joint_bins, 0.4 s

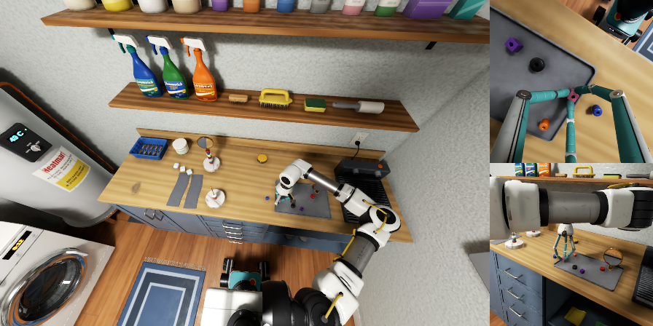R joints 98 49 -98 101 -89 85 146, 510 -178 27, 0 0 -100, 7 100 0, 12, tips 0 -10 197, 13 6 198, -12 5 198. Torso joints 312. Camera 108 -3 967, 58 5 -82, 7 -100 0

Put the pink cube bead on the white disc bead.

140 102 140 123 142 144 112 0 128 128 128 128 128 128 128 128 128 128
